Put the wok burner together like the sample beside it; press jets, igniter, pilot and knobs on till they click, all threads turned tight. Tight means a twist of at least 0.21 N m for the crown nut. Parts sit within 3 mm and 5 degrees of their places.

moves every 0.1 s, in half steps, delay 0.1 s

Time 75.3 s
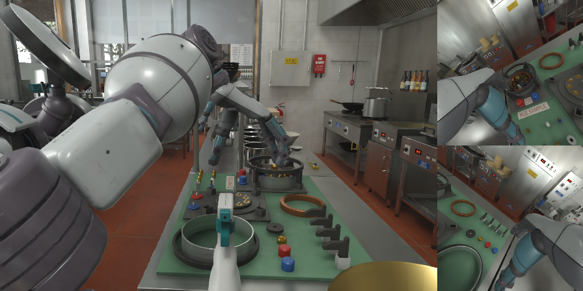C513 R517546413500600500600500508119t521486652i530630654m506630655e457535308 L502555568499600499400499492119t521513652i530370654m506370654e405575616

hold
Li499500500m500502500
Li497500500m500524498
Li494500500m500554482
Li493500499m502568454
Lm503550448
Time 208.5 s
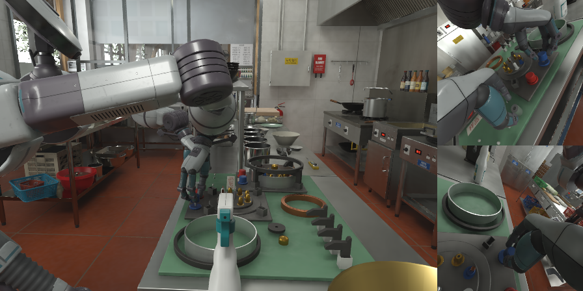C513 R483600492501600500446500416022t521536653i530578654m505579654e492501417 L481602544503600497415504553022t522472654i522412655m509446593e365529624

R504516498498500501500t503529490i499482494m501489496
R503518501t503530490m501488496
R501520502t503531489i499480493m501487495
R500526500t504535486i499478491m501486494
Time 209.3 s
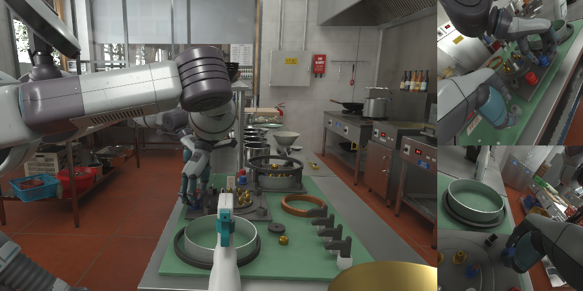C513 R483604492501600499446500416021t521536653i530576654m505578654e492504418 L480601543503600497415504553022t522472654i522412655m509446593e365529624

Rt505542483i500475490m501486495
R502524499
R502516499i499475490
R501512497
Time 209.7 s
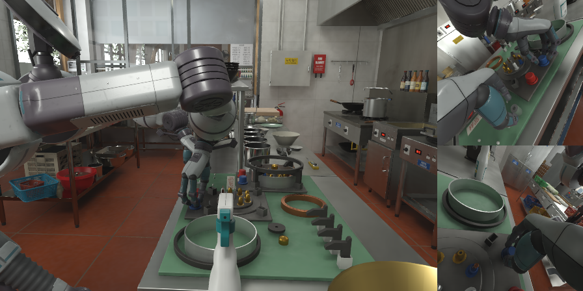C513 R483604492501600500446500416020t522537653i533575654m505578654e492504418 L480601544503600497415504553022t522472654i522412655m509446593e365529624

R501510497
hold
hold
L502516499t500495500i501503500
L504532500t500494500i501505500
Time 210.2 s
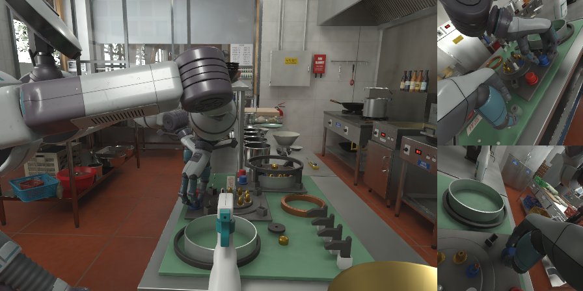C513 R484604492501600500446500416020t521536653i529576654m505578654e492504418 L481601544503600497415504553022t522472654i522412655m509446593e365529624

L504532500t500494500
L502524499t500495500i500505500
Lt500496500i500505500
Lt500495500
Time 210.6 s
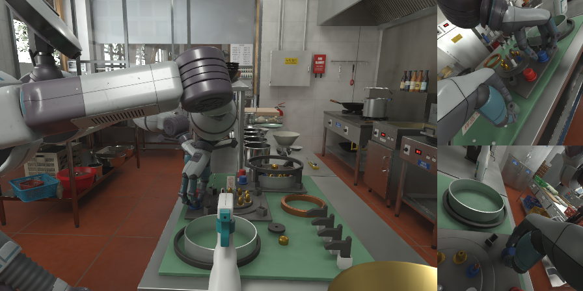C513 R484604492501600500446500416020t521536653i529576654m505578654e492504418 L481607543503600497415504553014t522465654i523417655m509446593e367529624

Lt500495500i501505500
Lt500495500i501505500
Lt500500499
L503502501t500495498i500503499
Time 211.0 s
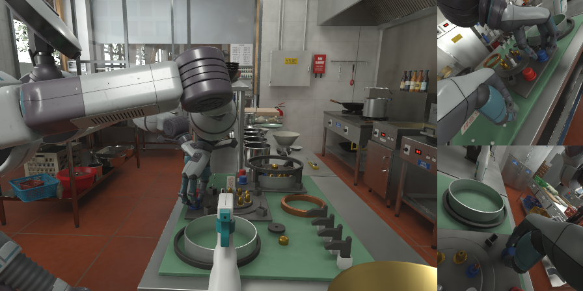C513 R484604492501600500446500416020t521536653i529576654m505578654e492504418 L481608543503600497415504553008t522462654i524422655m509446593e367529624

Rt504532489i500481493m501489496 Lt501490497i501508498m500500497
R500512500t501511497i500494498m500496499 Lt501484496i501512496m500501496
R500510500498498501500t500499500i500501500m501500500 L500498500i502513496
R501488497m500501500e497488503 Lt502485496m500500496
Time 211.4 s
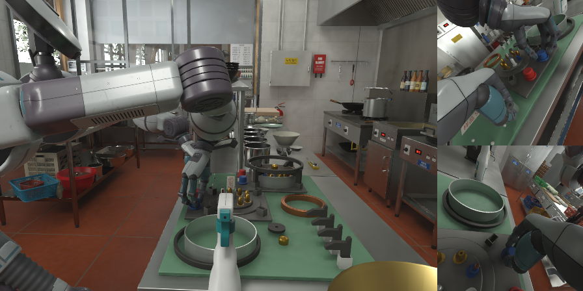C513 R484604492501600500446500416021t521536653i530576654m505579654e492504418 L481608544503600497415504553006t521461653i524423655m509446590e367529624

R508466492500494500500t500499500i499501500e495470493 Lm500500496
R532450467500480500500m500501500 L500498500m500500496
R557450439500464500500t500498500i500503500m500502500 L501492497m500500496
R573466420500450500500t500495500i500508500m501506500 L506474493500502500500
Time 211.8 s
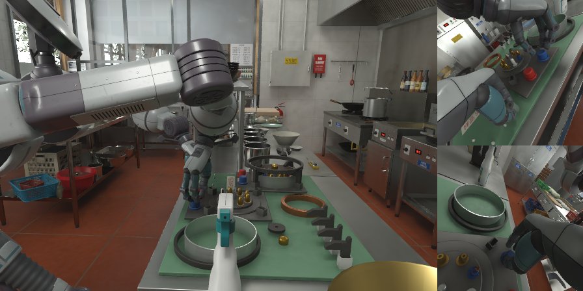C513 R486598489500600499452499412024t521534653i529577654m505580654e492499415 L481607544503600497415504553005t521460653i524423655m509446586e367529624

R579478415500442500500t501492500i500511500m501509500e495464431 L516454482501504502500m500500496
R578484418500438500500e492464430 L538446456501508502500
R573484424499438498500 L559448432501512502500m500499497e602486496
R571484425499438498500 L573452415502516504500e629480488
